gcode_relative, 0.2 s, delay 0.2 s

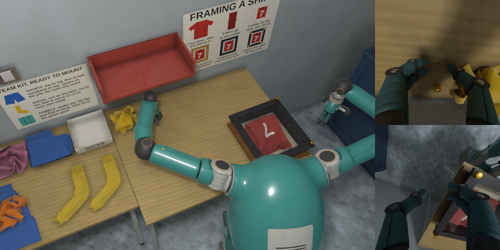R 385 -345 160, -1 1 -100, -69 72 1, 39, tips 0 -29 145, 12 27 146, -12 27 147. L 566 512 27, 19 6 -98, -30 95 0, 38, tips 0 28 145, 12 -27 146, -12 -27 146. Base. Camera -543 450 1491, 58 -7 -81, -11 -99 1

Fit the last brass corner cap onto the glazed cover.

T1 G91 G1 X0.0 Y0.0 Z0.0 A0.0 B0.0 C0.0 S39.2
T2 G91 G1 X17.5 Y8.0 Z-1.4 A0.0 B0.0 C0.0 S37.8
